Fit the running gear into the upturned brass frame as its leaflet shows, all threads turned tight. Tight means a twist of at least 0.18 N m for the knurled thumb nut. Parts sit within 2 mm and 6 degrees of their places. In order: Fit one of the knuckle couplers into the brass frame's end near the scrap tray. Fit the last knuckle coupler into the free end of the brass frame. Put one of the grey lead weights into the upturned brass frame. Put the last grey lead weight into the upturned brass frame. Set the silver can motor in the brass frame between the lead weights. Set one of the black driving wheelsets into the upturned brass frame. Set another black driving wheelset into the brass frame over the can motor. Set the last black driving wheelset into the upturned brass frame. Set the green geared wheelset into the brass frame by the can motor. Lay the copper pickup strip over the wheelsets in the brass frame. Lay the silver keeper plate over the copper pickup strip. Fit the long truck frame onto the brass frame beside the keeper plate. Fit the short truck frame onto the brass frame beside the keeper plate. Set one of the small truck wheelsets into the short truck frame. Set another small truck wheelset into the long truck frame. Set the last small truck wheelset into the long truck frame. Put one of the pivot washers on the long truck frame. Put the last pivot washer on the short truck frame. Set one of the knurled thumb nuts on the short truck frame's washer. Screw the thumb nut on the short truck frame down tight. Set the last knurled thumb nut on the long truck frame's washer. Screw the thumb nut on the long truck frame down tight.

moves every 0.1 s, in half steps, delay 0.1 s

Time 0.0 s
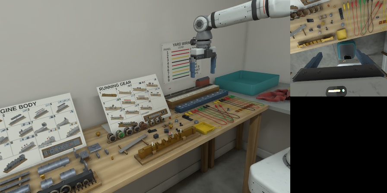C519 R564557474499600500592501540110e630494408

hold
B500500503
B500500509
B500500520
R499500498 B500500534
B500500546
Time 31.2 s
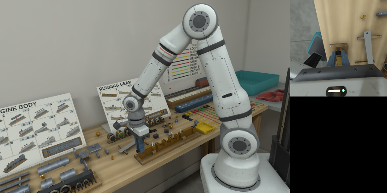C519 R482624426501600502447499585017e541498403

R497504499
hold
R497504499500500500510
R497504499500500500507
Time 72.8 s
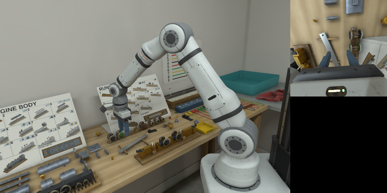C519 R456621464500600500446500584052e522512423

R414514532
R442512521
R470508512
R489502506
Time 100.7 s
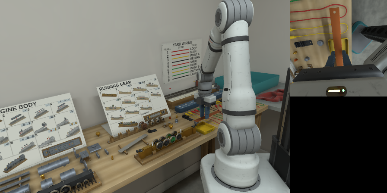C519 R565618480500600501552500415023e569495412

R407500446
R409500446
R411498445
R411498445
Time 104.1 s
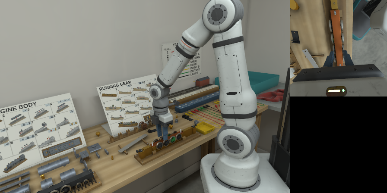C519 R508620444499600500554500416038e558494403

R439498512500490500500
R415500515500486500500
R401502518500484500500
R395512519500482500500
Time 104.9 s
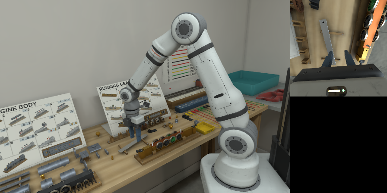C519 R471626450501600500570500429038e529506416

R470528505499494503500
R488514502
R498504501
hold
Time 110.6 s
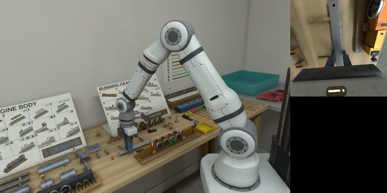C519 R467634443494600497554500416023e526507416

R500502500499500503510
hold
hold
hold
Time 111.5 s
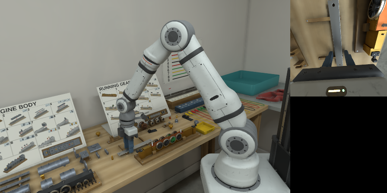C519 R467633443496600498554500416037e526507415

R500486500504502494500
R500490500
R500496500499500498500
hold
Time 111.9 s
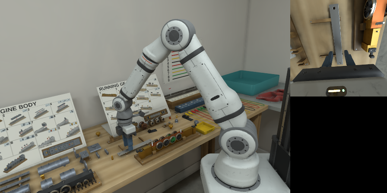C519 R467631443499600500553501415037e526506414

hold
R500506500
R499512498500498500500
R499514498
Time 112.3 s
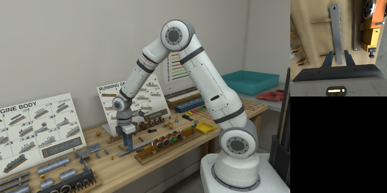C519 R467632443500600500553500415037e525507415

R499514498
R500510500
R500508500
hold
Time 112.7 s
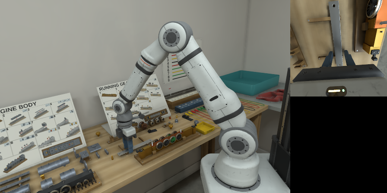C519 R467634443500600500554500416037e524508415

hold
R500498500500500500463
hold
hold
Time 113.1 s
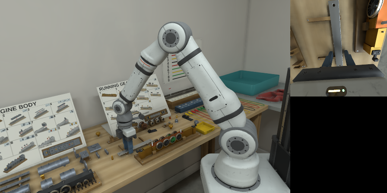C519 R467634443500600500554500416036e524508415

hold
hold
hold
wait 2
R502488499
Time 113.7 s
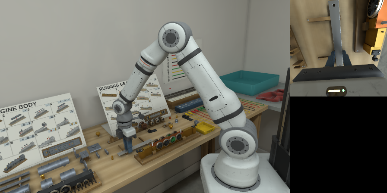C519 R467634443500600500554500416023e524508415

R506474500
R525458500
R546446500
R575440497
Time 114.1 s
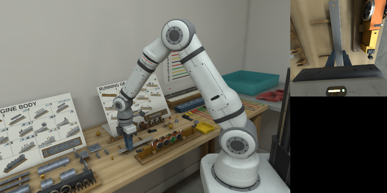C519 R470628443499600500554500416023e532503412

R593444495
R603462494
R604482496
R596496496
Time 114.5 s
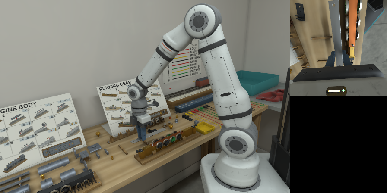C519 R490618442499600500554500416023e550496405

R583502496501502497500
R554504499
R529504499
hold
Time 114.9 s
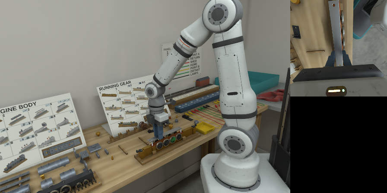C519 R505619442499600500553501415023e558494402

hold
hold
R501504502
R501510502
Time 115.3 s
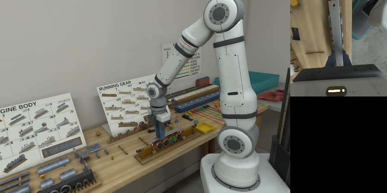C519 R506619442500600500553500415023e558494402

R500508500
R500504500
hold
hold
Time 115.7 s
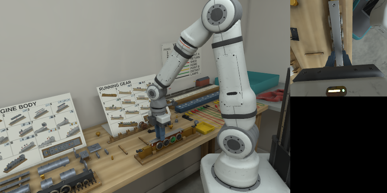C519 R506621442500600500553500415023e557494403

R500500500
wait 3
R500502500
R500504500
hold
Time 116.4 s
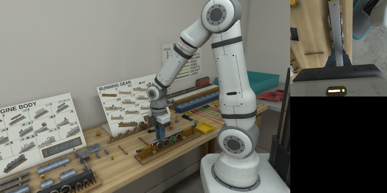C519 R506621442500600500553500415023e556495403

R500500500500500500510
R500500500500500500508
hold
hold
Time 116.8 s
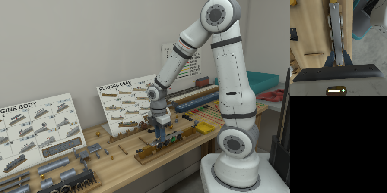C519 R506621442500600500553500415031e556495403

hold
hold
R503490501500498500500
R504480507500496500503
R516484524500486500500
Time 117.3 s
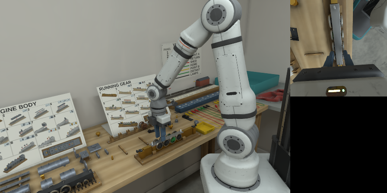C519 R506619442500600500555500416033e558494402

R529494545500474500500
R543498568500460500500
R554498583500450500500
R559500592500444500500
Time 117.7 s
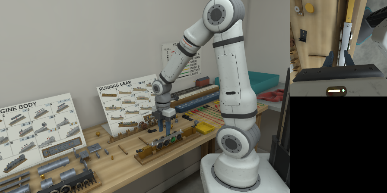C519 R515618456499600500576501434034e559495406

R560500594500444500500
R560500594500444500500
R560500594502442499500
R560500594502442499500
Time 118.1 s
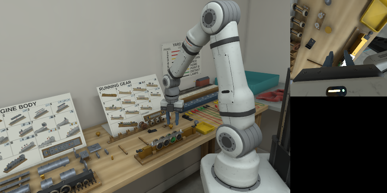C519 R528618476499600500596501472034e559496416

R560500594501444497500
R561500596501444497500
R561500596502444499500
R560500594500444500500
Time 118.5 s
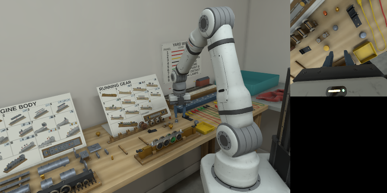C519 R541618497499600500599501513034e561500428

R558500593502444499500
R554502588502448499500
R548500575502454499500
R534500552502468499500
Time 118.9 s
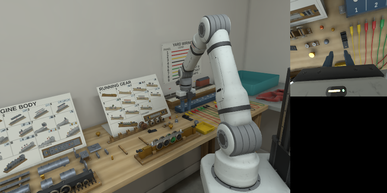C519 R553618515499600500587501550034e564506440

R517500526499484498500
R505500509499494498500
R501498504502498499500
hold
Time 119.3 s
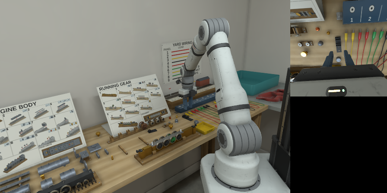C519 R555618519500600500582500557034e565507443

hold
hold
R498514501
R499528503
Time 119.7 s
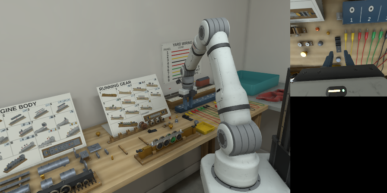C519 R555619519500600501583500556034e565507443

R501544502
R500550500
R500544500
R500534500
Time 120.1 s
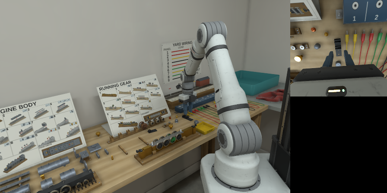C519 R555629519500600501583500556034e564511448

R500518500
hold
hold
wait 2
R500510500
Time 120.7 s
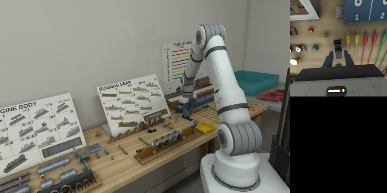C519 R555631519500600501583500556034e564512450

R500520500
R500522500
R500518500
R500514500
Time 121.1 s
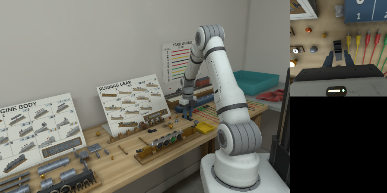C519 R555635519500600501583500556034e564513452

R498508501
R500504500
hold
hold
R500500500
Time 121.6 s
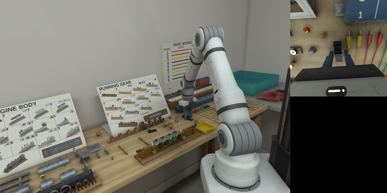C519 R555636519500600501583500556034e564514452

R500498500
hold
R500498500500500500466
hold
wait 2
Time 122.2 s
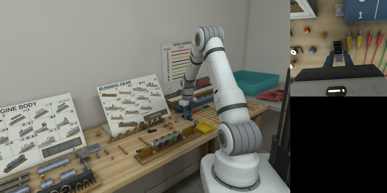C519 R555636519500600501583500556024e564514452

hold
hold
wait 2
R499486498500502500500
R498470492500506500500
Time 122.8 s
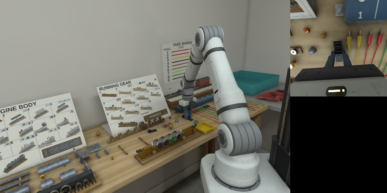C519 R555635519500600501583500556024e564513452

R491450473500520500500
R486438452500538500500
R480434431500556500500
R475438416498568501500
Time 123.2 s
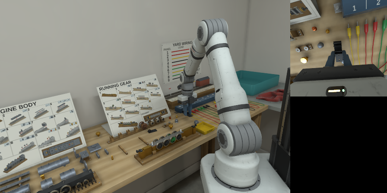C519 R552623510500600501595500532024e564505439

R472460408498574501500
R473482406498576501500
R474496407500576500500
R473498410500576500500
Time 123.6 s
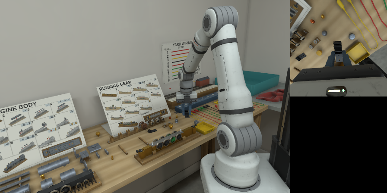C519 R547618490500600501597500476024e564498421

R472500408498576501500
R473500410498574501500
R475500416500570500500
R478500425500562500500
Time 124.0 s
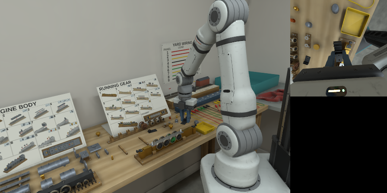C519 R541618470500600501570501429024e565494408

R485502448498544501500
R493502473498524501500
R497502490500510500500
hold
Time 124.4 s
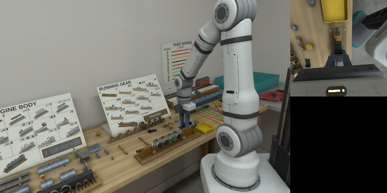C519 R539618463500600500553500415024e566494403

R500500500
hold
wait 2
R500504500
R500508500
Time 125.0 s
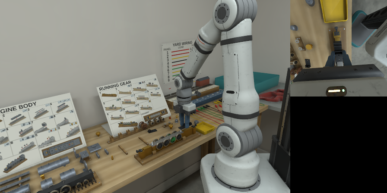C519 R539618463500600501553501415024e566494403

R500508500
R500506500
hold
hold
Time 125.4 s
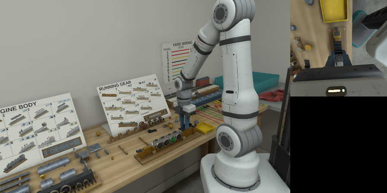C519 R539620463500600501553501415024e565494405

hold
R500504500
R500510500
R500512500
R500510500
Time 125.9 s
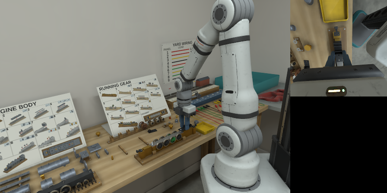C519 R539622463500600501553501415024e565494406

R500506500
R500504500
hold
hold
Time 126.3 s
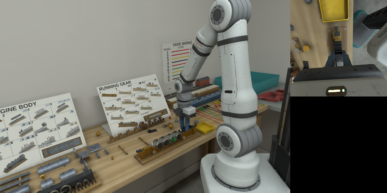C519 R539623463500600501553501415024e564494407

hold
R500500500500500500510
R500500500500500500507
hold
hold
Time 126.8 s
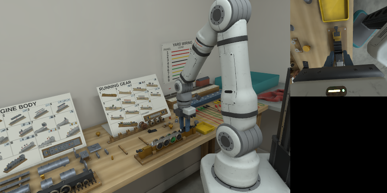C519 R539623463500600501553501415031e564494407

hold
hold
R500490500
R500482500
R500476500
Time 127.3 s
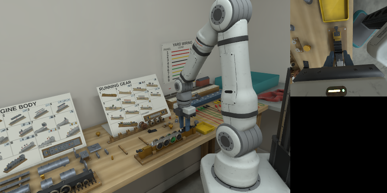C519 R539621463500600501553501415031e565494405

R496476501
R486486509500502500500
R470496518500504500500
R447500532498508501500
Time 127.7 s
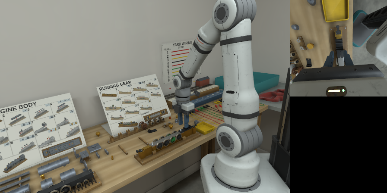C519 R535618465500600501552501414031e565494405

R426500545500510500500
R414502553500510500500
R409506555501512502500
R409522555501512502500
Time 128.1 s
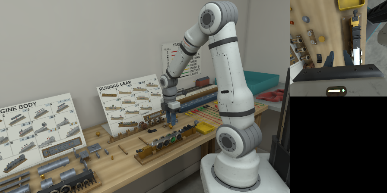C519 R518618475500600500545500411031e555497417

R410538554501512502500
R416550551500510500500
R428550544500508500500
R453542530501506502500
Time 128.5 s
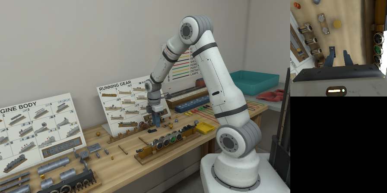C519 R500628486500600500538500407031e541506432

R476528516
R491514505
hold
hold
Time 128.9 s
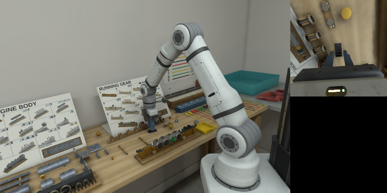C519 R496632488499600500537500407031e538509435

hold
hold
R503506501
R503512501500502500500
R500516500
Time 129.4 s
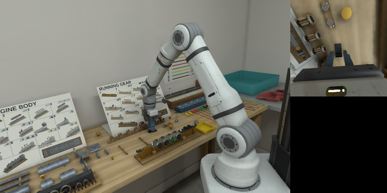C519 R497633488499600500536500407031e537510436

R500516500
R500512500
R500508500
hold
